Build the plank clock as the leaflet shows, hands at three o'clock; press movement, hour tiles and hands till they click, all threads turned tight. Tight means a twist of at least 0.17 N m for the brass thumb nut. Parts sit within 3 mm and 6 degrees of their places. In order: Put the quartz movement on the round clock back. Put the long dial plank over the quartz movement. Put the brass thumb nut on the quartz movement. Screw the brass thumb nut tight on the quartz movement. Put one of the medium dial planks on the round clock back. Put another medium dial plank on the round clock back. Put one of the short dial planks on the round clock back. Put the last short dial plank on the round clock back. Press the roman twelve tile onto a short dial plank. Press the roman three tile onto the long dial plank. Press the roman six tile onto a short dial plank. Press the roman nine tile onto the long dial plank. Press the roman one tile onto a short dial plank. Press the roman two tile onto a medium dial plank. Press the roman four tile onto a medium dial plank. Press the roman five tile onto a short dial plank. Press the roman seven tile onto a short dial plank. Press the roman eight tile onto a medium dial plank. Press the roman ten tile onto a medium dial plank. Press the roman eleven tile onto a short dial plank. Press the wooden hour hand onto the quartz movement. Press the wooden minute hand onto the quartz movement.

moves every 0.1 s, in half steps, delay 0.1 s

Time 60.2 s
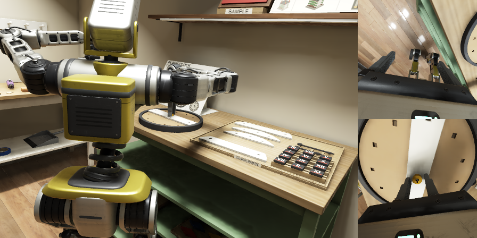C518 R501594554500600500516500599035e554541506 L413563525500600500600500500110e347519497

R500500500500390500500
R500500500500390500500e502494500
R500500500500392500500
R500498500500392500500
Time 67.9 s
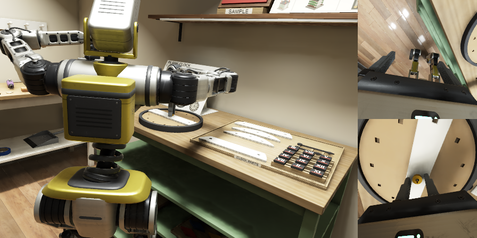C518 R501595554500600500505500600035e554541506 L413563525500600500600500500110e347519498

R500500500500392500500
R500500500500392500500e502496500
R500500500500392500500
R500500500500392500500
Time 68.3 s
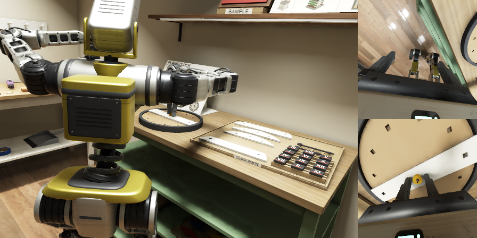C518 R501595554500600500432500573035e554541506 L413563525500600500600500500110e347519498

R500500500500392500500
R500500500500392500500
R500500500500392500500
R500500500500390500500
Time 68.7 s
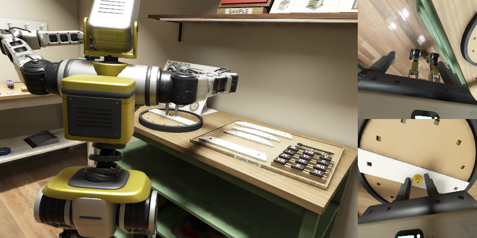C518 R501595554500600500400500502035e554542506 L413563525500600500600500500110e347519498

R502500500500400500500
R502500500500416500500
R500500500500442500500e500494502
R498500500500472500500
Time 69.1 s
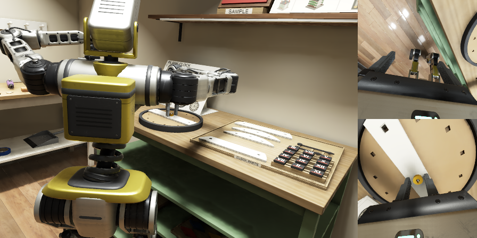C518 R501595554500600500418500443035e554541506 L413563525500600500600500500110e347519498

hold
hold
R500500500500500500465
hold
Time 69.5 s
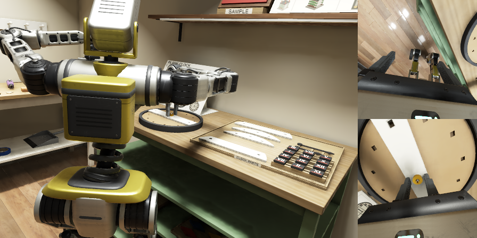C518 R501595554500600500420500440023e554541506 L413563525500600500600500500110e347519498

hold
hold
R500500500500516500500
R500500500500544500500
R502500500500572500500
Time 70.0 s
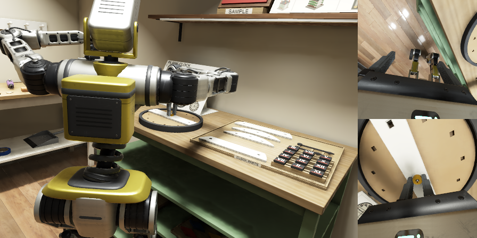C518 R501595554500600500412500453022e554541506 L413563525500600500600500500110e347519498

R502500500500594500500
R502500500500604500500
R502500500500608500500
R502500500500608500500e500496502
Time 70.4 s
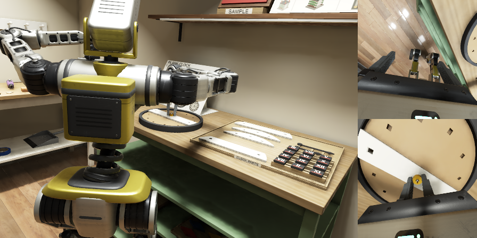C518 R500595554500600500403500524022e554542506 L413563525500600500600500500110e347519498

R502500500500608500500
R502500500500610500500
R502500500500610500500
R502500500500610500500
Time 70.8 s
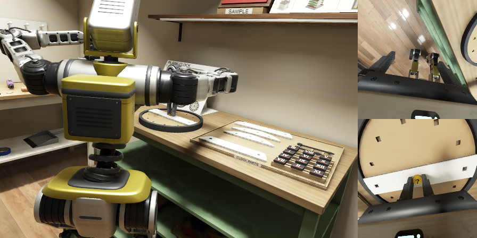C518 R500595554500600500450500587022e554541506 L413563525500600500600500500110e347519498

R502500500500608500500e502496500
R502500500500608500500
R502500500500610500500
R502500500500610500500
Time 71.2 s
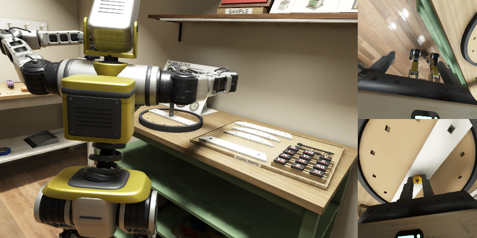C518 R500595554500600500518500598022e554541506 L413563525500600500600500500110e347519498

R502500500500608500500
R502500498500608500500
R502500498500608500500e502494500
R502500498500610500500
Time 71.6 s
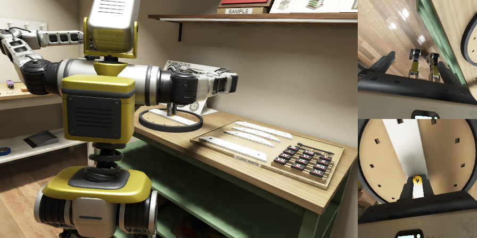C518 R500595555500600500584500555022e554541506 L413563525500600500600500500110e347519498

R502500498498610500500
R502500498498608500500
R502500498500608500500
R500500498500608500500
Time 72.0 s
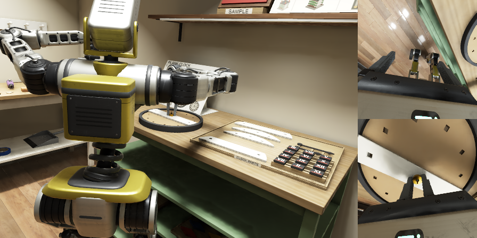C518 R500595555500600500595500468022e554541506 L413564525500600500600500500110e347519498

R500500498500610500500e500496502
R500500498500610500500
R500500498498608502500
R500500500500608502500
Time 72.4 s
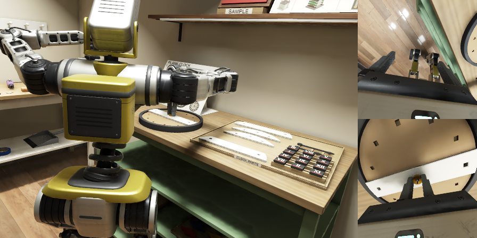C518 R501595554500600500551500414022e554541506 L413564525500600500600500500110e347519498

R500500500500608500500
R500500500500600500500e500496502
R500500500500586500500
R500500500500560500500
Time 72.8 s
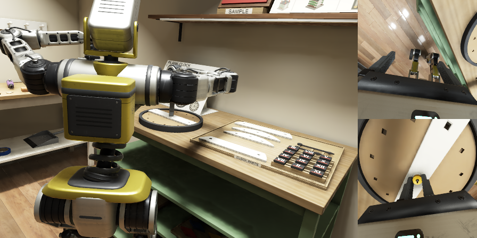C518 R501595554500600500478500402022e554541506 L413563525500600500600500500110e347519498

R500500500500528500500
hold
hold
R500500500500498500513
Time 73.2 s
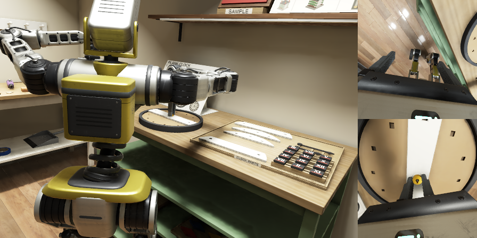C518 R501595554500600500460500409022e554541506 L413563525500600500600500500110e347519498

hold
R500500500500500500500
hold
R500500500500496500500
R500500500500470500500
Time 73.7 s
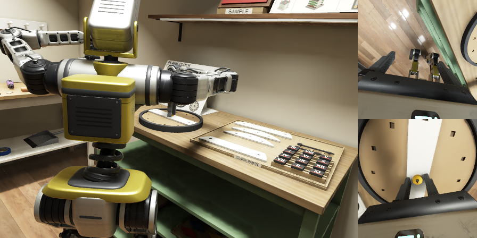C518 R501595554500600500460500408035e554541506 L413563525500600500600500500110e347519498

R500500500500442500500
R500500500500416500500
R500500500500400500500
R500500500500394500500
